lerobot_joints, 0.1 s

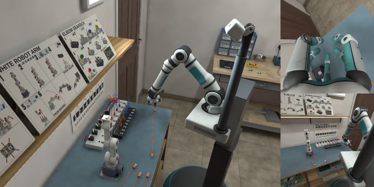R joints -4 42 116 -83 37 -24, 581 -113 114, 27 -58 -77, -14 77 -63, 45, tips 0 -31 146, 29 -10 147, 18 25 146, -18 26 147, -29 -9 147. Torso joints 727. Base. Camera -232 1455 1289, 44 -72 -53, -84 -54 5
{"j1.pos": -4.0, "j2.pos": 42.3, "j3.pos": 115.8, "j4.pos": -82.7, "j5.pos": 37.1, "j6.pos": -23.9, "grip.pos": 29, "thumb_x.pos": 0.0, "thumb_y.pos": -30.5, "thumb_z.pos": 146.4, "index_x.pos": 29.4, "index_y.pos": -9.6, "index_z.pos": 146.7, "middle_x.pos": 17.6, "middle_y.pos": 24.7, "middle_z.pos": 146.4, "ring_x.pos": -18.0, "ring_y.pos": 25.5, "ring_z.pos": 146.9, "little_x.pos": -29.1, "little_y.pos": -9.3, "little_z.pos": 146.9, "t1.pos": 726.7, "forward.pos": 0.0, "left.pos": 0.0, "turn_left.pos": 0.0}

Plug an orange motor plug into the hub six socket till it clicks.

{"j1.pos": -2.0, "j2.pos": 45.8, "j3.pos": 117.1, "j4.pos": -94.8, "j5.pos": 37.4, "j6.pos": -21.2, "grip.pos": 29, "thumb_x.pos": 0.0, "thumb_y.pos": -30.6, "thumb_z.pos": 146.5, "index_x.pos": 29.0, "index_y.pos": -9.9, "index_z.pos": 146.9, "middle_x.pos": 17.7, "middle_y.pos": 25.0, "middle_z.pos": 146.5, "ring_x.pos": -17.8, "ring_y.pos": 25.5, "ring_z.pos": 147.0, "little_x.pos": -28.9, "little_y.pos": -9.6, "little_z.pos": 146.3, "t1.pos": 726.6, "forward.pos": 0.0, "left.pos": 0.0, "turn_left.pos": 0.0}
